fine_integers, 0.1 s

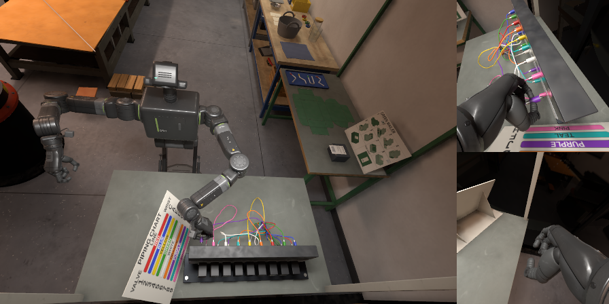R 375 -372 1163, 7 36 -93, 98 -17 0, 15, tips 17 26 106, 17 68 108, 7 43 74, -10 40 66, -22 39 60. L 599 192 995, 35 -18 -92, 6 -97 22, 2, tips 18 -34 106, 18 -58 108, 7 -46 63, -10 -43 56, -22 -42 51. Base. Camera 819 154 2057, -56 14 -81, 3 99 15
37466,-37181,116251,-22038,-18501,-4169,1451,1702,2610,10621,1730,6803,10797,666,4319,7379,-1004,4050,6646,-2158,3870,5977,59911,19176,99530,28845,1456,5194,245,1775,-3411,10591,1835,-5751,10802,665,-4560,6250,-1034,-4300,5579,-2217,-4225,5054,0,0,0

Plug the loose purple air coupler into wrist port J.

37458,-37179,116255,-22047,-18516,-4179,1476,1697,2605,10621,1737,6856,10766,668,4356,7314,-1009,4057,6592,-2135,3863,5975,59910,19173,99531,28847,1457,5189,0,1868,-4057,10322,1949,-5031,10451,667,-4558,6259,-1069,-4249,5563,-2178,-4226,5043,4,-2,1
